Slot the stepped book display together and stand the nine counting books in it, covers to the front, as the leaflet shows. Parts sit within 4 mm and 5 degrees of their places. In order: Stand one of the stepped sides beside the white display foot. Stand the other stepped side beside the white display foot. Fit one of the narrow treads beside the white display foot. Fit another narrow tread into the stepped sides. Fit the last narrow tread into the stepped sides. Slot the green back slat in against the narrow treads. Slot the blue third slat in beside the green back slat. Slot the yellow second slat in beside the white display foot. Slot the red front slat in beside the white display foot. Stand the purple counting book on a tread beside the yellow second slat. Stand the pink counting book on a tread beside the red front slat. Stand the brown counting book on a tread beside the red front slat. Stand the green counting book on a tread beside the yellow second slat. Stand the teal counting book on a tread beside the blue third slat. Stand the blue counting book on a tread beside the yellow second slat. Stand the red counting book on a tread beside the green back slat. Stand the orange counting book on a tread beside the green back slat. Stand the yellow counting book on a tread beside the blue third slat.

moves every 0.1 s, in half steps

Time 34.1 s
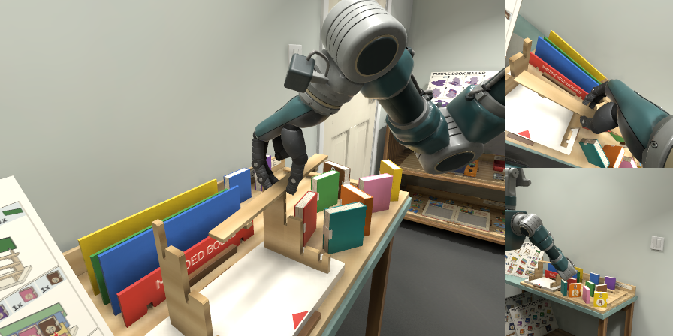C520 R506548346503600504423500564021t514528625i524564626m506565625r490542556l478542550e583539373

R486586406501498498500
R486590421
R489582442
R494570461
R496550477
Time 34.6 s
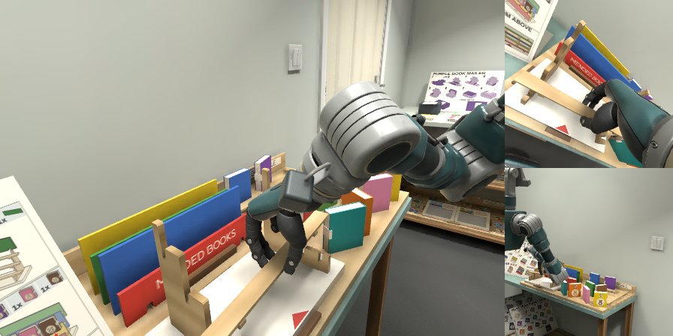C520 R504569330504600504423500564021t514528625i524564626m506565625r490542556l478542550e583546361

R500532489
R500516496
hold
R501500498
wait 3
R500502500497502501500
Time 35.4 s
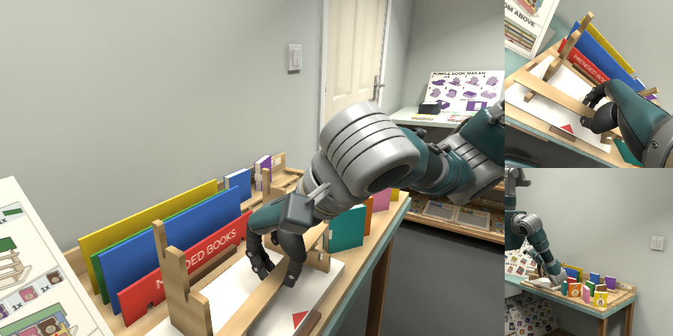C520 R503572329503600504423500564021t514528625i524564626m506565625r490542556l478542550e585547360

R497504501493506502500
R497506501493508502500
R499508497e501498503
R498508495
R496506494
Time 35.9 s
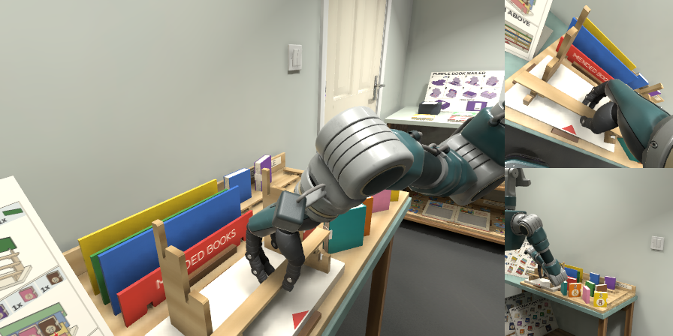C520 R503574329502600500425502567021t514528625i524564626m506565625r490542556l478542550e586547360

R496504494499500502500
R500506496497500503500
R501506498497500503500
R503506499497500503500
R501504498497500503500
